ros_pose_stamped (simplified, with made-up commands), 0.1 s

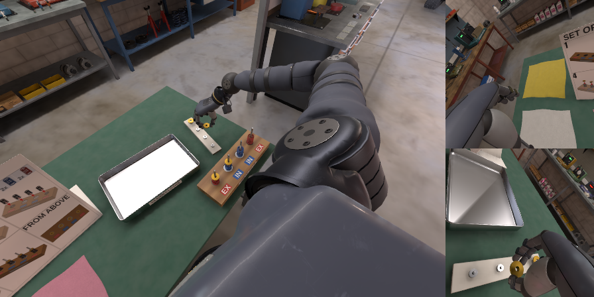R 493 -417 94, 0 -1 -100, 76 65 0, 22, tips 15 27 124, 24 63 125, 7 65 125, -10 42 58, -22 41 52. L 370 560 341, 0 0 -100, -82 -57 0, 96, tips 15 12 123, 21 -106 124, 4 -106 125, -13 -107 122, -28 -104 102. Base. Head -50 55. Camera 96 -55 675, 37 -44 -82, -77 -64 0
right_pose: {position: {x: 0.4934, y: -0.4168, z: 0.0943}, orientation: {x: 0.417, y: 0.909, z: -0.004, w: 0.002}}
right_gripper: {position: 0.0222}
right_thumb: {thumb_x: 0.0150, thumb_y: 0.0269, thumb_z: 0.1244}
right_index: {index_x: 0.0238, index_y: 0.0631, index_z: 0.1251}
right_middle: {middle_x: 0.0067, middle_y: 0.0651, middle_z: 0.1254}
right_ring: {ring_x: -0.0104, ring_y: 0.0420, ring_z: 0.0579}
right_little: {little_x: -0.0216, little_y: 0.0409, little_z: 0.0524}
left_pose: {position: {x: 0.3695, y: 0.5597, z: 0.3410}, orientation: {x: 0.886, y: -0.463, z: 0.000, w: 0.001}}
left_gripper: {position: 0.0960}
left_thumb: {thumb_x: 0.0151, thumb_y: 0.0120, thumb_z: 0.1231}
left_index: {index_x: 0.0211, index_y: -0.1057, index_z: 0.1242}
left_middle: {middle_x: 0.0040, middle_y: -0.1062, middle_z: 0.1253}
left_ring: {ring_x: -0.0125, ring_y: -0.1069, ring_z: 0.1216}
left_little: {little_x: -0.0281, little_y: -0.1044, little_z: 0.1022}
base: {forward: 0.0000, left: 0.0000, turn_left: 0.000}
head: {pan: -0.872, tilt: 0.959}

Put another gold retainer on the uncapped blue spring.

right_pose: {position: {x: 0.4651, y: -0.4179, z: 0.1106}, orientation: {x: 0.414, y: 0.910, z: -0.001, w: -0.001}}
right_gripper: {position: 0.0076}
right_thumb: {thumb_x: 0.0158, thumb_y: 0.0346, thumb_z: 0.1227}
right_index: {index_x: 0.0230, index_y: 0.0594, index_z: 0.1236}
right_middle: {middle_x: 0.0065, middle_y: 0.0609, middle_z: 0.1240}
right_ring: {ring_x: -0.0106, ring_y: 0.0421, ring_z: 0.0578}
right_little: {little_x: -0.0212, little_y: 0.0409, little_z: 0.0523}
left_pose: {position: {x: 0.3697, y: 0.5600, z: 0.3408}, orientation: {x: 0.886, y: -0.463, z: 0.000, w: 0.001}}
base: {forward: 0.0000, left: -0.0001, turn_left: 0.000}
